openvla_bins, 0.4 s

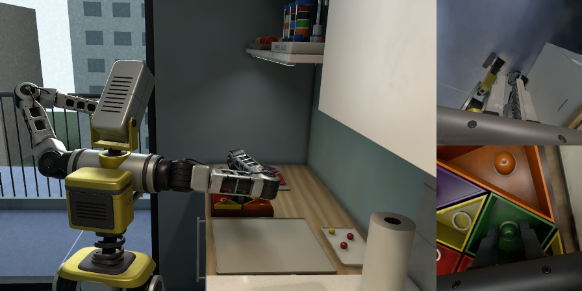R 102 247 1564, 12 96 26, -6 27 -96, 32. L -441 60 1497, -3 96 27, 97 -4 24, 14. Base. Camera 697, 2 -96 -27

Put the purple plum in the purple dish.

131 95 117 128 128 128 73 128 128 128 128 128 128 32 128 128 128
